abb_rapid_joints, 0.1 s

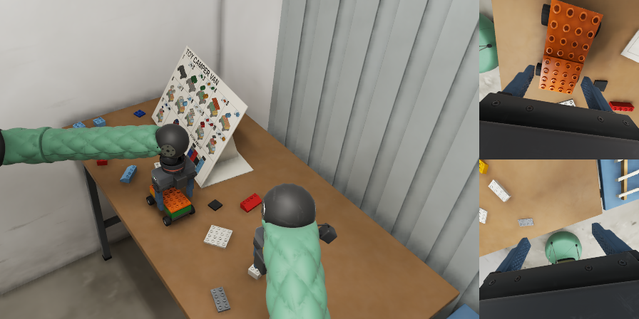R joints 63 36 -63 108 -108 106 -115, 732 -105 255, 0 0 -100, 0 -100 0, 110. L joints 27 46 -33 106 53 -101 134, 706 363 68, 0 0 -100, 99 16 0, 84. Torso joints 728. Base. Camera 407 -499 993, 38 66 -65, 89 -46 5
T_ROB_R: MoveAbsJ [63.0,35.6,-63.2,108.5,-108.5,105.8,-114.9], vmax, fine, tool0;
T_ROB_R: g_MoveTo 110.0;
T_ROB_L: MoveAbsJ [27.1,46.4,-33.1,105.7,53.4,-100.8,134.1], vmax, fine, tool0;
T_ROB_L: g_MoveTo 83.7;
Set_torso [728.4];
Set_base [0.0,0.0,0.0];

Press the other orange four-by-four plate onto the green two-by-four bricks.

T_ROB_L: MoveAbsJ [27.7,46.5,-32.6,106.4,54.1,-102.0,134.4], vmax, fine, tool0;
T_ROB_L: g_MoveTo 43.7;
